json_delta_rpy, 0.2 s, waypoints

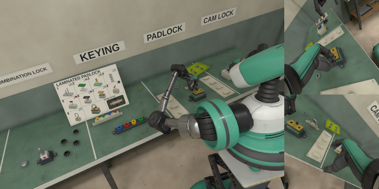R 463 -202 1021, 0 -1 -100, 98 19 0, 82, tips 15 -2 124, 24 95 125, 7 95 125, -10 40 66, -22 39 59. L 502 78 960, 0 0 -100, -30 95 0, 3, tips 15 -37 124, 24 -55 125, 6 -55 125, -10 -43 55, -22 -42 51. Camera -357 510 1701, 78 -9 -62, -22 -97 -13

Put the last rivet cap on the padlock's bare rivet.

{"right": {"position": {"x": -0.1, "y": 0.0, "z": 0.0}, "grip": 0.86, "thumb": {"thumb_x": 0.4, "thumb_y": -0.1, "thumb_z": -0.1}, "index": {"index_x": 0.0, "index_y": 0.2, "index_z": 0.0}, "middle": {"middle_x": 0.0, "middle_y": 0.2, "middle_z": 0.0}, "ring": {"ring_x": 0.0, "ring_y": 0.1, "ring_z": 0.1}, "little": {"little_x": 0.6, "little_y": 0.7, "little_z": -0.8}}, "left": {"position": {"x": 0.8, "y": -34.7, "z": 0.8}, "rotation": {"roll": -0.3, "pitch": -0.6, "yaw": -2.7}, "grip": 0.00, "thumb": {"thumb_x": 1.3, "thumb_y": -10.3, "thumb_z": -3.3}, "index": {"index_x": -1.0, "index_y": 5.2, "index_z": -1.4}, "middle": {"middle_x": 0.2, "middle_y": 4.0, "middle_z": -1.6}, "ring": {"ring_x": -0.3, "ring_y": 0.5, "ring_z": 0.4}, "little": {"little_x": 0.5, "little_y": 0.1, "little_z": 0.4}}}
